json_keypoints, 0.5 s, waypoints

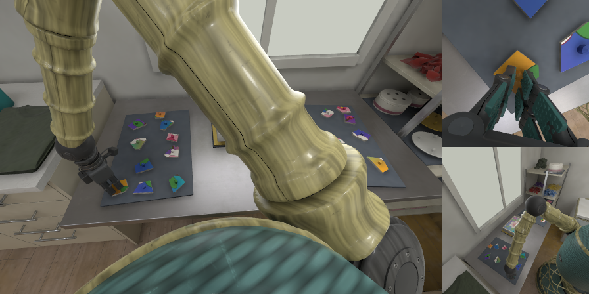R 599 122 818, 0 1 -100, -96 -29 0, 12. Base. Head -32 50. Camera 116 -40 1429, 55 -34 -77, -52 -85 0
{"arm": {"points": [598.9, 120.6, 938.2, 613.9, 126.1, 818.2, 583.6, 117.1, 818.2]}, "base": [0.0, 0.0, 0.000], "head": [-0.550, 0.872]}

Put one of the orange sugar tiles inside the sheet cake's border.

{"arm": {"points": [598.6, 120.6, 966.0, 612.8, 125.7, 846.0, 584.8, 117.4, 845.9]}}
